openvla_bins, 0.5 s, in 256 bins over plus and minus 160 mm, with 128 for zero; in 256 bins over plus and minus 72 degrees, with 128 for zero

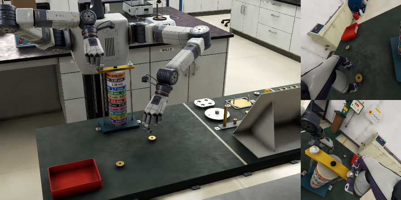R -216 -126 1450, 2 92 40, 34 37 -87, 8, tips 17 30 107, 18 61 108, 6 44 68, -10 41 61, -21 41 54. L 7 112 1449, 1 90 44, 52 -38 77, 45, tips 15 -17 124, 24 -77 125, 6 -77 125, -10 -40 66, -21 -39 59. Base. Camera 800, -1 -90 -43

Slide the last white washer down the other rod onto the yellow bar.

128 128 128 128 128 128 16 128 128 128 128 129 128 128 128 128 128 128 128 128 128 128 127 137 132 128 128 128 122 128 128 128 128 128 128 128 128 128 128 128 128 128 128 128 128 128 128
